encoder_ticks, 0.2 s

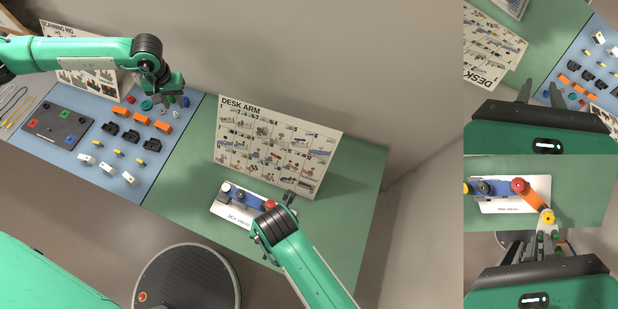R joints 28 67 -57 128 -122 83 48, 383 -318 220, 0 0 -100, 15 -99 0, 13. L joints 84 29 -96 90 -95 81 -96, 624 115 321, 0 0 -100, -39 92 0, 37. Torso joints 869. Base. Camera 291 -330 968, 34 27 -90, 43 -90 -11
2371,2813,1401,3508,657,2993,2591,13,3005,2380,956,3070,965,2969,957,37,869,0,0,2048

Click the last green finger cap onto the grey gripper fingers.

2368,2808,1398,3502,650,2989,2590,0,3005,2380,956,3070,965,2969,957,37,869,0,0,2048
